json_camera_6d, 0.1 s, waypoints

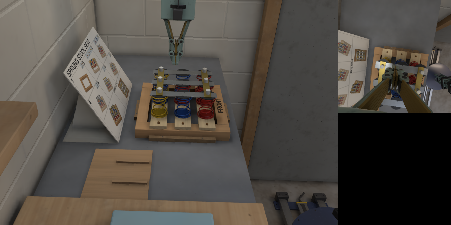R 24 -208 1289, -3 83 55, 100 4 0, 0. Base. Camera 1575, 2 -84 -55
{"arm": {"position": [0.024, -0.208, 1.289], "rotation": [0.019, -0.550, 0.835, 0.999, 0.039, 0.003], "gripper": 0.000}, "base": [0.000, 0.000, 0.000]}

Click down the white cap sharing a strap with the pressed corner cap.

{"arm": {"position": [0.098, -0.206, 1.287], "rotation": [0.022, -0.552, 0.834, 0.999, 0.034, -0.004], "gripper": 0.000}, "base": [0.000, 0.000, 0.000]}
